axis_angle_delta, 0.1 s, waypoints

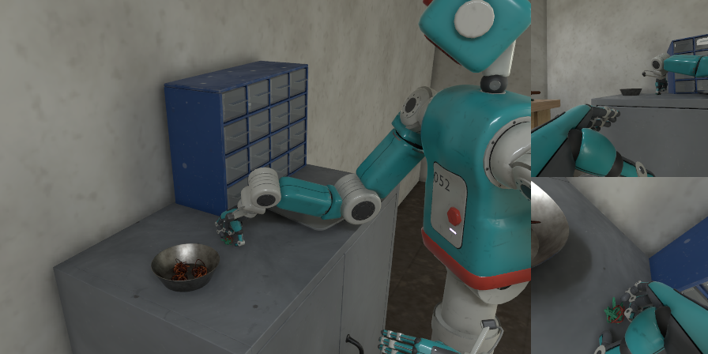R 414 -235 3, 14 7 -99, 50 -87 0, 25, tips 10 7 72, 10 54 73, 4 29 49, -7 27 43, -14 26 39. L 183 87 -26, 19 -89 -43, -90 2 -44, 63, tips 10 8 81, 14 -69 82, 3 -70 83, -8 -70 80, -19 -69 68. Camera 513 593 489, -20 -90 -38, -98 22 -2

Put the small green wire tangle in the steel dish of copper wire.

right position: 0.0 0.0 -0.8; gripper: 2.5; thumb: 0.0 0.0 0.0; index: 0.0 0.0 0.0; middle: 0.0 0.0 0.0; ring: 0.0 0.0 0.0; little: 0.0 0.0 0.0
left position: 0.0 0.0 0.1; rotation: 0.21 -0.98 0.04 0.1
